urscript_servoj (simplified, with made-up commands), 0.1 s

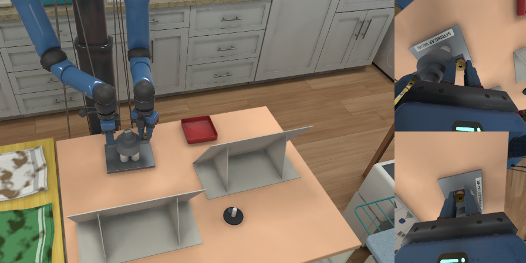R joints -42 20 80 0 -100 -54, 436 105 978, 0 0 -100, -99 -11 0, 23. L joints 4 -2 109 0 -107 -29, 416 242 978, 0 0 -100, 41 91 0, 23. Torso joints 845. Base. Camera 1489 264 2040, -71 12 -69, 10 99 8
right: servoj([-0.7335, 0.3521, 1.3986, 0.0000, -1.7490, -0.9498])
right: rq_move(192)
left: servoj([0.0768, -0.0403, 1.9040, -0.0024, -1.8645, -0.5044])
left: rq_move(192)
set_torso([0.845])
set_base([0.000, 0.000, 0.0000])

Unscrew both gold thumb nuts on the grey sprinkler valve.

right: servoj([-0.7353, 0.3524, 1.4004, 0.0008, -1.7515, -1.3929])
right: rq_move(255)
left: servoj([0.0767, -0.0405, 1.9066, -0.0018, -1.8679, -0.0574])
left: rq_move(254)
set_base([0.000, 0.000, -0.0002])
